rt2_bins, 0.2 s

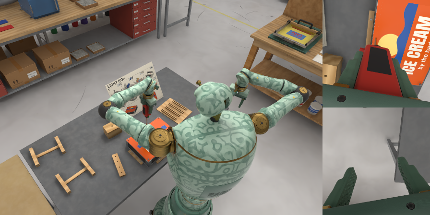R 320 -312 310, -1 0 -100, 72 69 0, 66. L 448 203 232, -1 1 -100, -91 -42 1, 42. Base. Camera -502 430 1305, 65 -22 -73, -26 -96 5

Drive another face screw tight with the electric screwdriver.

0 128 128 128 128 128 128 101 146 97 128 128 128 128 181 128 128 128
